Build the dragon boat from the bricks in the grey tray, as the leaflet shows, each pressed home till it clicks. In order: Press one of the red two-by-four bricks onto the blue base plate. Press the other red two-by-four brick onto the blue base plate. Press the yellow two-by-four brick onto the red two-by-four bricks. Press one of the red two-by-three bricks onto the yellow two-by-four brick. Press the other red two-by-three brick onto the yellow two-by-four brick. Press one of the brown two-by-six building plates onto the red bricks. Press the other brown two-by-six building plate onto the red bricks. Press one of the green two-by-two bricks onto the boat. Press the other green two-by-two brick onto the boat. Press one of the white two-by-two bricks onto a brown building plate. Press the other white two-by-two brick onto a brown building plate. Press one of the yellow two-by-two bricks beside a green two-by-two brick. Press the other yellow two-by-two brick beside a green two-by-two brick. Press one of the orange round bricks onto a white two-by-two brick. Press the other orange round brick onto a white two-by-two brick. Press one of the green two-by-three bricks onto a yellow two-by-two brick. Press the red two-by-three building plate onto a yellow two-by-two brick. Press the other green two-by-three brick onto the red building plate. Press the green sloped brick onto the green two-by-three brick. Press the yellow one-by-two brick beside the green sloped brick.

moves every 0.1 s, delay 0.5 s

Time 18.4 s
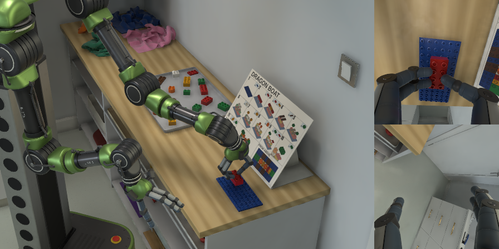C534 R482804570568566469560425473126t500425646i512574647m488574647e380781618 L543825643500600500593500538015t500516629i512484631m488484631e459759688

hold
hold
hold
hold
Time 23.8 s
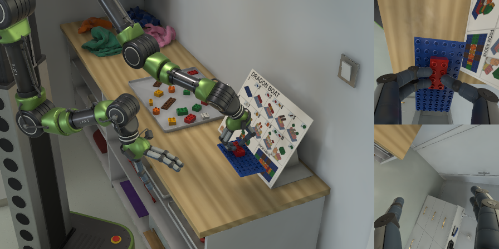C534 R482762570568566469560425473126t500425646i512574647m488574647e380740618 L543790643500600500593500537015t500516629i512484631m488484631e459717688

L495501508500497500500
L489505517500494500500
L480511530500488500500
R499498501 L472515542500481500500t500489493i500507497m500508496
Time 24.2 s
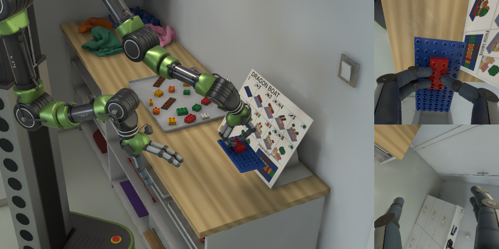C534 R482760570568566469561425473126t500425646i512574647m488574647e380737618 L543788643500600500593500537015t500516629i512484631m488484631e459714688

L465520553500472500500
L459523562500465500500
L456526567500458500500
L455527568500454500500
L455527568500451500500
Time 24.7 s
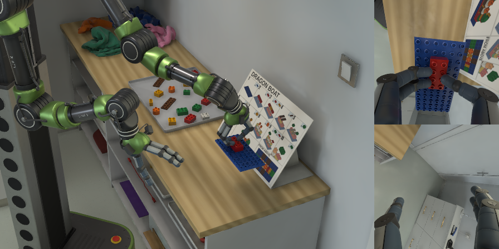C534 R482760570568566469560425473126t500425646i512574647m488574647e380737618 L540790649500600500589500545015t500516629i512484631m488484631e454719693

L456526567500450500500
L456526567501450501500
L456526567501450501500
L457526566501453501500
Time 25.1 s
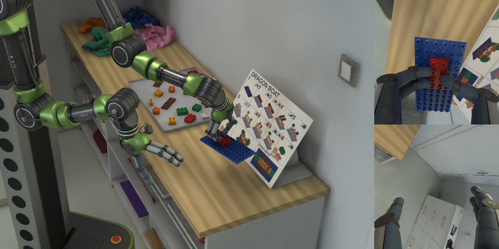C534 R482760570568566469560425473126t500425646i512574647m488574647e380737618 L529796665500600500571500571015t500516629i512484631m488484631e446727701

L459527562501456501500
L465528552500464500500
L472530541500472500500
L481531527500482500500
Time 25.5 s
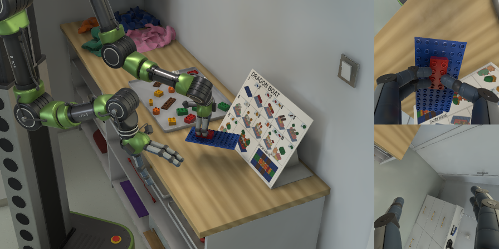C534 R482760570568566469560425473126t500425646i512574647m488574647e380737618 L513806689500600499516501599015t500516629i512484631m488484631e434733713

L488532516501490500500
L494528507
L498524503
L499518501500500500500
